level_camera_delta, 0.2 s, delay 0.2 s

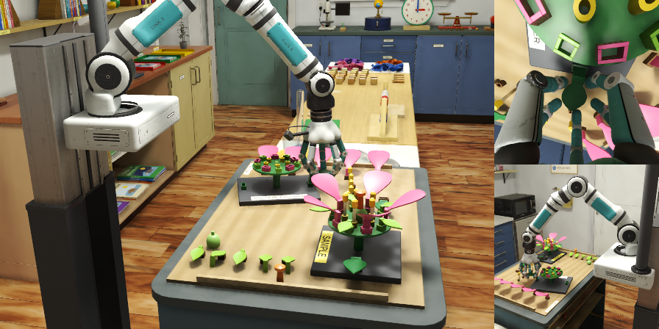R 203 565 1553, 6 100 -2, 65 -2 76, 54, tips 0 -35 146, 33 -11 146, 19 27 145, -21 30 146, -33 -11 146. Base. Camera 634, -1 33 94, 100 3 0

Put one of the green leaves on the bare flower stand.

R507489486500500504523t500487500i513495501m509512501r492510500l487495501
